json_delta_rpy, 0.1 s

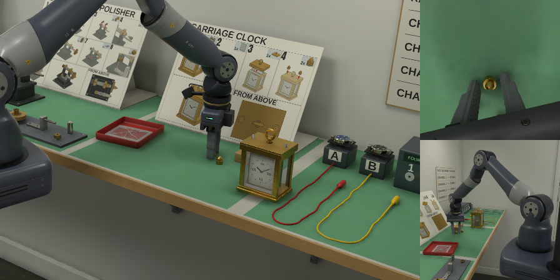R 596 -134 14, -1 0 -100, 86 52 -1, 30. Camera -561 -1279 697, 66 66 -37, 72 -69 6

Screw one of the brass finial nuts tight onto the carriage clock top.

{"arm": {"position": {"x": -0.1, "y": 0.0, "z": 0.0}, "rotation": {"roll": 0.2, "pitch": -0.3, "yaw": 0.0}}}
